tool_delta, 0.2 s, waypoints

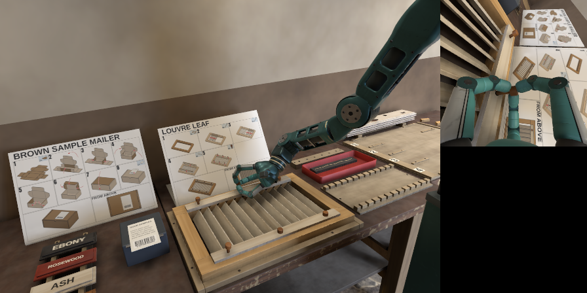R 15 498 829, -93 37 5, -17 -51 84, 11, tips 0 -14 134, 11 6 134, -12 7 135. Base. Camera 1369, -3 38 92, 100 8 0

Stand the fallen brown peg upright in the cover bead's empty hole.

R498499501500500500489t500507495i492494494m510494492 B500500500
